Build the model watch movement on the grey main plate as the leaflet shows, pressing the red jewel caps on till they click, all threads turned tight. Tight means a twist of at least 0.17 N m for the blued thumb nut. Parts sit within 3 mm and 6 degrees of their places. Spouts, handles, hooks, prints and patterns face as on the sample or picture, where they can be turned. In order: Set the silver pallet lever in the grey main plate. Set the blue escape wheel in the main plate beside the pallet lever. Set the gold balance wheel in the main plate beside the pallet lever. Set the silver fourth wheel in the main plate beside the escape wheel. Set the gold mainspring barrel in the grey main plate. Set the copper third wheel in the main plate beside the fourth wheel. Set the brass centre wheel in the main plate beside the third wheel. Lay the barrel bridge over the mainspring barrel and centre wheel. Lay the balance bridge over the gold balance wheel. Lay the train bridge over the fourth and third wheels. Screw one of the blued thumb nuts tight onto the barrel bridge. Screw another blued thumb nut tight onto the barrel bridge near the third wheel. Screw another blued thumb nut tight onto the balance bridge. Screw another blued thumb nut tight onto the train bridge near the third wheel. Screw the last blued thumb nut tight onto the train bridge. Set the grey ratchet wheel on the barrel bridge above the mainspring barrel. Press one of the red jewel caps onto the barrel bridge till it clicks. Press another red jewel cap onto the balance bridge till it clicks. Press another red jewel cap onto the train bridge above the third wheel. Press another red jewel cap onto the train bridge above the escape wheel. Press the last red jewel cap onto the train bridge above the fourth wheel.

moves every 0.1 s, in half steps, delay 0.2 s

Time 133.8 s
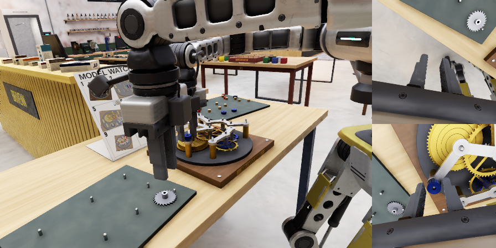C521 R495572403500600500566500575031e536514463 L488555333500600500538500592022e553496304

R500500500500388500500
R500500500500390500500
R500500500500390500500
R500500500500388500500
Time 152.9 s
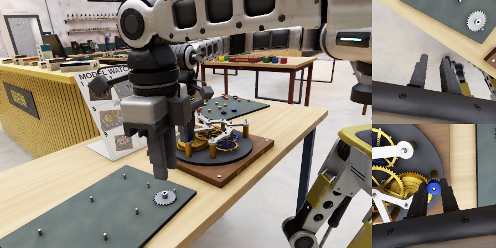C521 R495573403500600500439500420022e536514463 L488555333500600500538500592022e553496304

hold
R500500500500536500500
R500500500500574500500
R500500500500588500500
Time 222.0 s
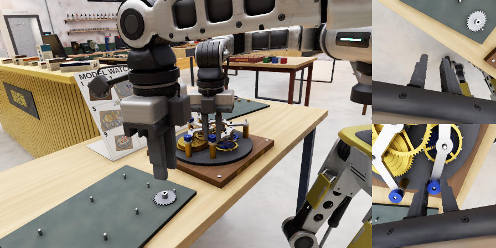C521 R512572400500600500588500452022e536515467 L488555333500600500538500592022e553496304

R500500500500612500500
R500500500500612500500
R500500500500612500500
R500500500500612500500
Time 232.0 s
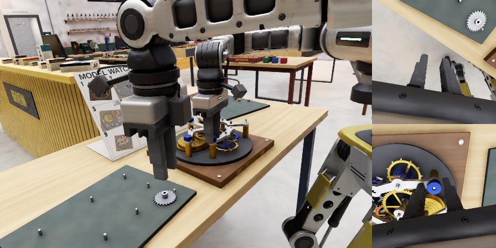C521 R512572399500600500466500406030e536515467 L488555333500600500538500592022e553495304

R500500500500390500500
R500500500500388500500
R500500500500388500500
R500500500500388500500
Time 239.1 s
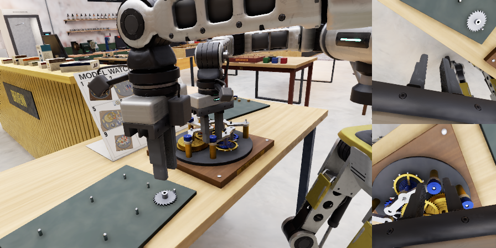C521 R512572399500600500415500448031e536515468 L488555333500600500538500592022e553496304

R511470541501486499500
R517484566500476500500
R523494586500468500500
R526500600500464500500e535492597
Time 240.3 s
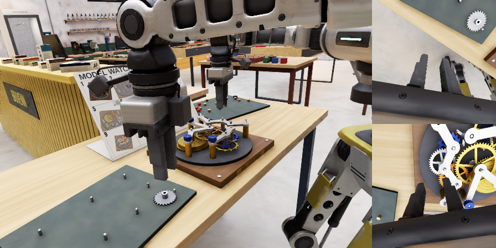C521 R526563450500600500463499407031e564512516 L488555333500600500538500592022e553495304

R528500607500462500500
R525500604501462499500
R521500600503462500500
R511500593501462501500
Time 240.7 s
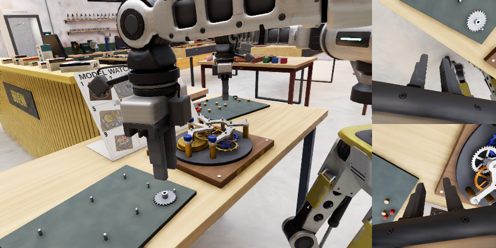C521 R532563474500600499490499401031e584513527 L488555333500600500538500592022e553495304

R498500586500466500500
R477500588501480499500
R458500593
R441500590
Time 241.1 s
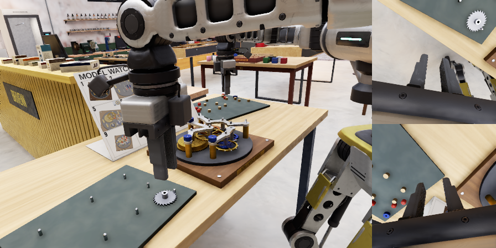C521 R534563493500600500515500401031e596514531 L488555333500600500538500592022e553495304

R430500582
R423500578e449494487 Le499500501
R421502577
R420500578
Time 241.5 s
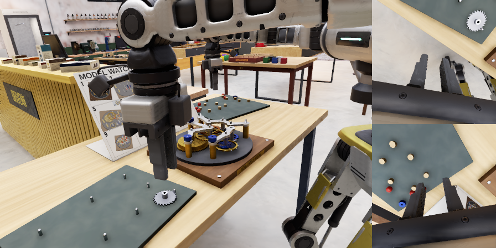C521 R521563513500600500516500401031e589513529 L488555333500600500538500592022e553495304

R421502577
R425508570501498501500
R432516562501496501500
R450542546501492501500
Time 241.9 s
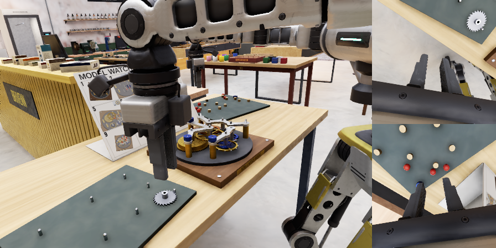C521 R503564532501600500517499401031e574513522 L488555333500600500538500592022e553495304

R471578525501484501500
R485588510501482501500
R493572502501486501500
R497542497501492501500
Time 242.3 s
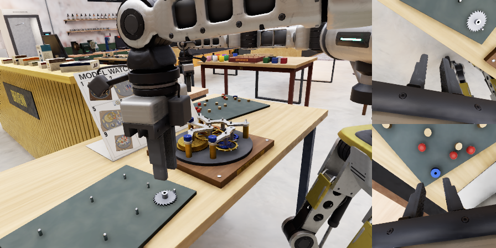C521 R496578539501600500526500403031e563518515 L488555333500600500538500592022e553495304

R499516499
hold
hold
hold
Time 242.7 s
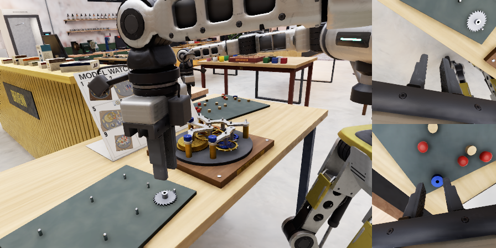C521 R495583538500600500529500404031e563520515 L488555333500600500538500592022e553495304

hold
R500516494500510500500
R500532489500518500500
R498534490
R498526496500504500500
R500514500
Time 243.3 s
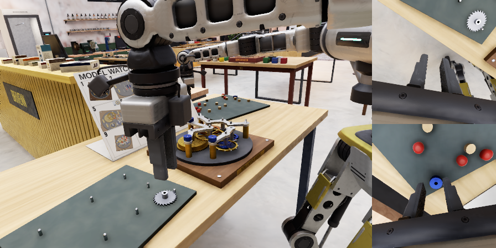C521 R495588537500600500522500402031e563522514 L488555333500600500538500592022e553495304

hold
R500500500
R500500500500500500470
hold
hold
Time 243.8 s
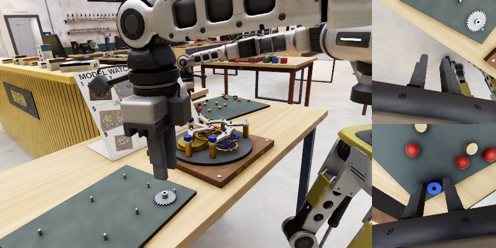C521 R495590537500600500521500402031e562523514 L488555333500600500538500592022e553495304

hold
hold
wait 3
R500476500
R500448500
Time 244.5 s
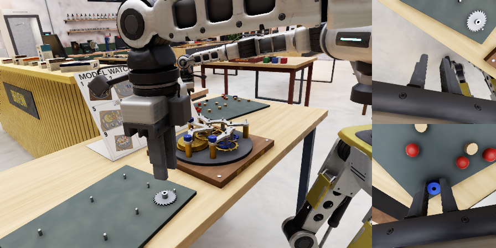C521 R495590537500600500521500402020e562523514 L488555333500600500538500592022e553495304

R500418500
R504402498
R522406485
R545422473
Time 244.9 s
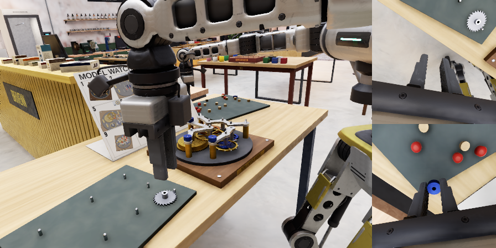C521 R495574537500600500521500402020e565517516 L488555333500600500538500592022e553495304

R568454460
R587484450
R595500444
R595504441
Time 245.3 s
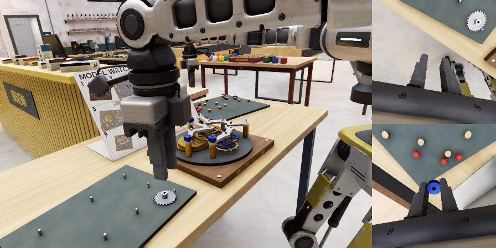C521 R506563530499600501521501402020e581513526 L488555333500600500538500592022e553495304

R588504434
R578502430
R554502435499494499500
R530502446499488499500
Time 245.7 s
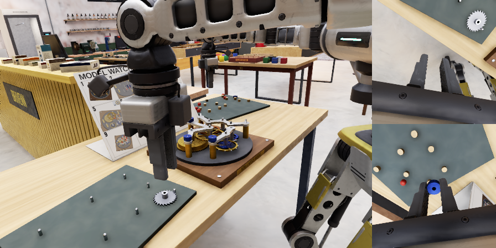C521 R525563517499600501521501402020e598514531 L488555333500600500538500592022e553495304

R510502457499476499500
R502502463499466499500
R498502465499462499500
R495500465497462500500
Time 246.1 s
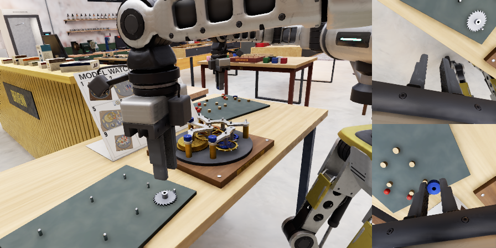C521 R531563506500600501534501406020e598514531 L488555333500600500538500592022e553495304

R489500462499462501500
R485500461500462500500e470494494 Le500500500
R482500461500462500500
R481498459500464500500
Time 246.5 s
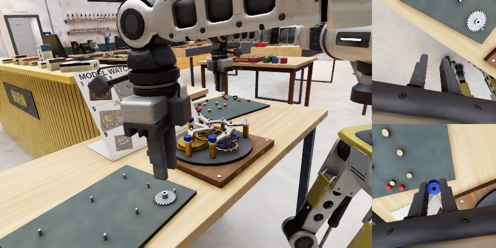C521 R530564498500600500559500419020e593514530 L488555333500600500538500592022e553495304

R481500457500464500500
R479500458500462500500
R479500458500462500500
R479500458500462500500
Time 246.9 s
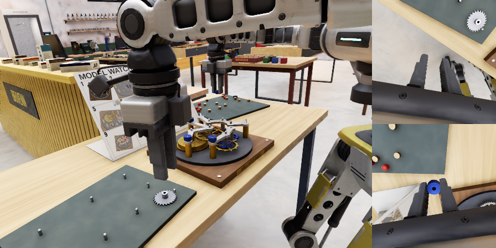C521 R525564488500600500582500442020e585513527 L488555333500600500538500592022e553495304

R479500458500462500500
R479500458499462501500
R481500457499462501500
R481500457500462500500
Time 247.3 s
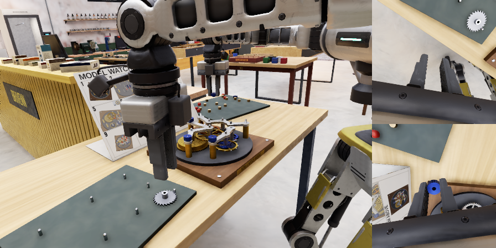C521 R520564479500600500595500468020e576513524 L488555333500600500538500592022e553495304

R479500458500464500500
R479500458500464500500e464492477 Le500500500
R481500459500462500500
R479498458500462500500
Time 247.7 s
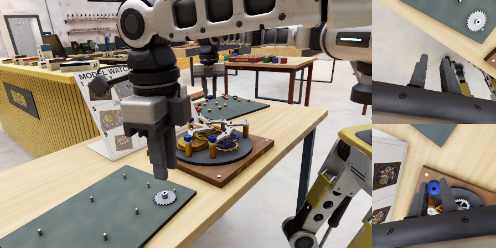C521 R516564471500600500600500492020e568513519 L488555333500600500538500592022e553495304

R481500457500462500500
R481500459500462500500
R482500464500462500500
R485500469499462501500
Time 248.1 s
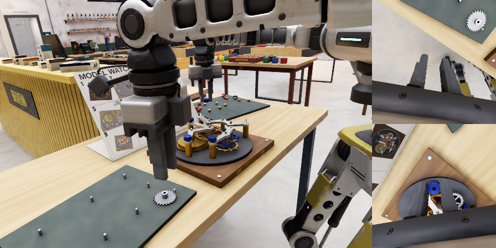C521 R512564462500600500598500521020e561512513 L488555333500600500538500592022e553495304

R488502475499464501500
R490504479500468500500
R488514475500474500500
R487522473500482500500
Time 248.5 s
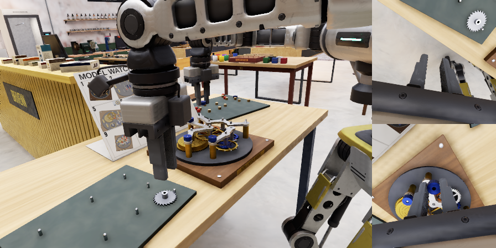C521 R509564455500600500588500547020e556513509 L488555333500600500538500592022e553495304

R491516483500490500500
R497506494
hold
hold
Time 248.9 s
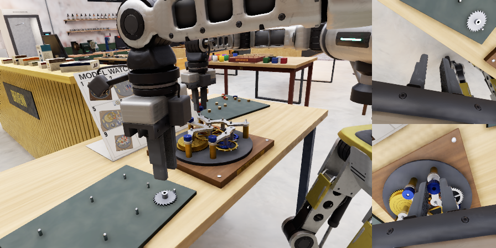C521 R507567451500600500582500557020e554514506 L488555333500600500538500592022e553495304

R500508500
R503514500
R501516501
R500514500
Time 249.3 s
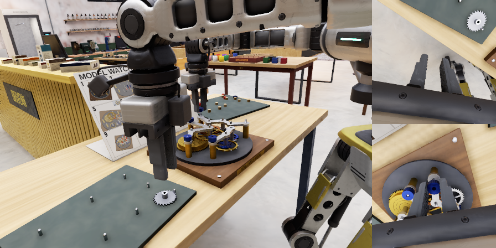C521 R507569451500600500582500557020e554515506 L488555333500600500538500592022e553495304

hold
hold
R500500500
hold
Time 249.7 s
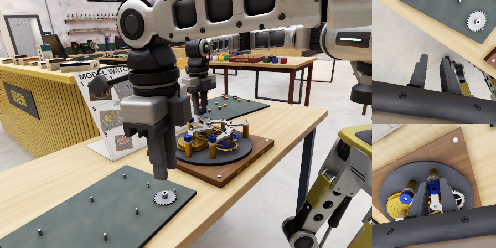C521 R507571451500600500582500557020e554516506 L488555333500600500538500592022e553495304

hold
R500504500
R500508500500508500500
R500506500500546500500
R500502500500586500500
R500502500500606500500e499496499
R500502500500612500500
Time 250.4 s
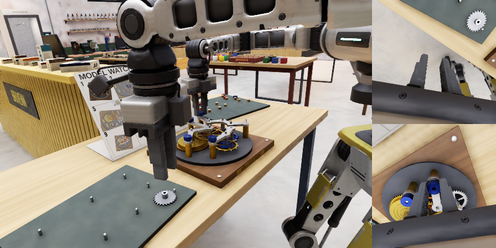C521 R507572451500600500596500527020e554516506 L488555333500600500538500592022e553495304

R500502500500612500500
R500502500500612500500
R500502500500612500500
R500502500500610500500
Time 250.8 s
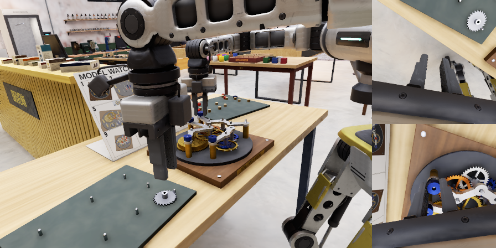C521 R507572451500600500585500447020e554516506 L488555333500600500538500592022e553495304

R500502500500610500500e499498499
R500502500500612500500
R500502500500612500500
R500500500500612500500
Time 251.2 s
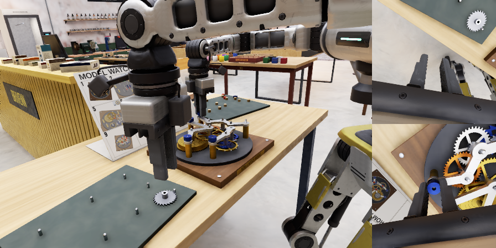C521 R507572451500600500519500402020e554516506 L488555333500600500538500592022e553495304

R500500500500612500500
R500500500500612500500
R500500500500612500500e499496499
R500500500500612500500
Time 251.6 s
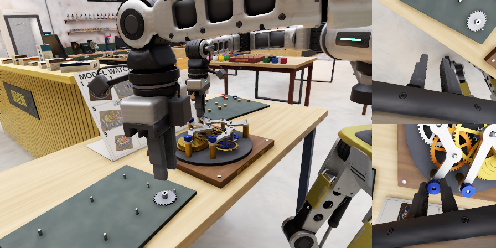C521 R507572451500600500449500414020e554517506 L488555333500600500538500592022e553495304

R500500500500610500500
R500500500500610500500
R500500500500612500500
R500500500500604500500
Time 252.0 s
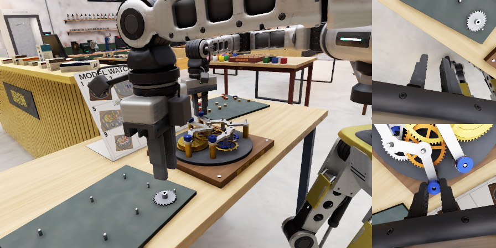C521 R507572451500600500402500480020e554517506 L488555333500600500538500592022e553495304

R500500500500566500500
hold
hold
hold
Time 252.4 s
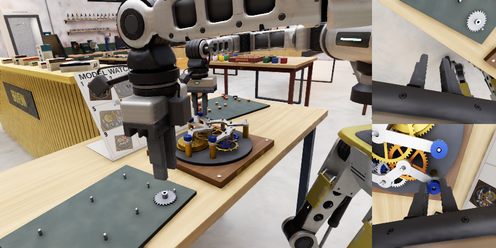C521 R507572451500600500408500539020e554518506 L488555333500600500538500592022e553495304

R500500500500500500510
hold
hold
hold
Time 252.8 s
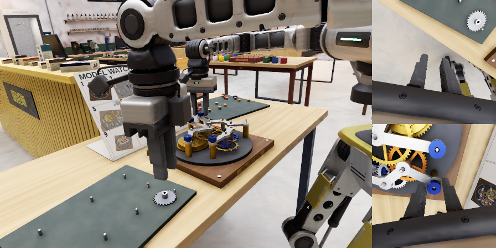C521 R507572451500600500408500539030e554518506 L488555333500600500538500592022e553495304

R500500500500476500500e499494499
R500500500500432500500
R500500500500400500500
R500500500500390500500
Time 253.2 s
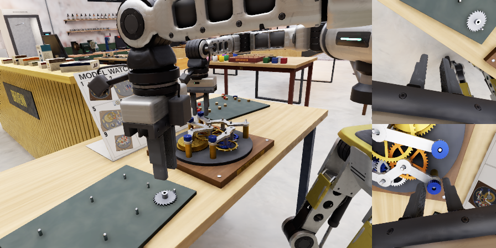C521 R507572451500600500401500517030e553517506 L488555333500600500538500592022e553495304

R500500500500388500500
R500500500500388500500
R500500500500388500500e500496500
R500500500500388500500
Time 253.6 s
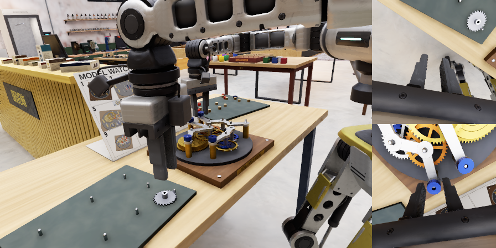C521 R507572451500600500427500431030e553517506 L488555333500600500538500592022e553495304

R500500500500390500500
R500502500500390500500
R500500500500388500500
R500500500500388500500
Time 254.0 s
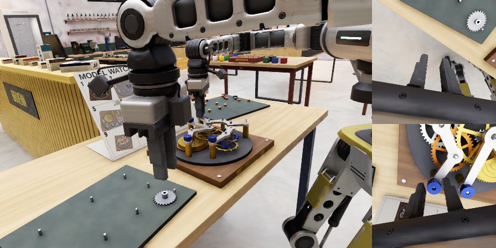C521 R507572451500600500491500400030e553517506 L488555333500600500538500592022e553495304

R500500500500388500500e501492501 Le501500501
R500500500500388500500
R500498500500390500500
R500498500499390499500
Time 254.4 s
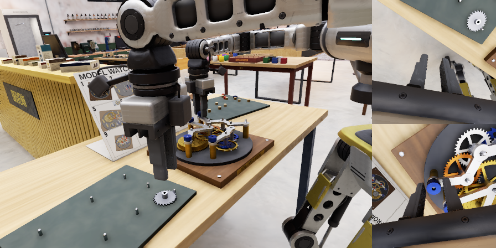C521 R507572451500600501568501427030e553516506 L488555333500600500538500592022e553495304

R500500500499388499500
R500500500500388500500
R500500500500388500500
R501500501500390500500
